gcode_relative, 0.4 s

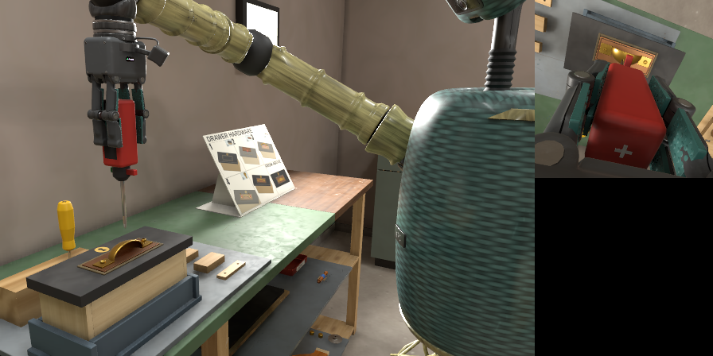R 703 99 1166, 2 2 -100, 41 91 2, 42. Base. Camera 449 765 1257, 2 -97 -24, -100 -2 1

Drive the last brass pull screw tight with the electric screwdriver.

G91 G1 X-14.1 Y-31.1 Z-18.7 A0.0 B0.0 C0.0 S30.0
